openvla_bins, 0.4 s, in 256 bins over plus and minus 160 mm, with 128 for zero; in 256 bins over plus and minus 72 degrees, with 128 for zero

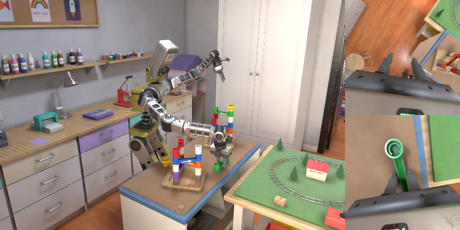R 281 280 1537, 14 88 46, 80 17 -57, 27. L 399 -279 2110, 39 88 28, -23 39 -89, 50. Base. Camera 780, -2 -95 -31

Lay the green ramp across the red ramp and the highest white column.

128 119 125 128 128 128 22 128 128 128 128 128 128 116 128 128 128
